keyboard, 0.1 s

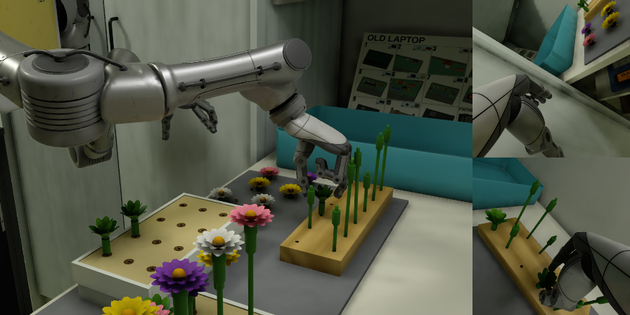R 151 371 861, 0 100 0, 99 0 -17, 22, tips 14 23 134, 17 76 136, 7 47 75, -11 44 67. L -123 387 1270, 18 92 34, -98 21 -4, 104, tips 9 10 133, 25 -112 135, 6 -113 135, -11 -113 131. Base. Camera 459, 0 34 94, 100 1 0

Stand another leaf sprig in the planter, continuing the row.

R> x15 middle 0 0 -1
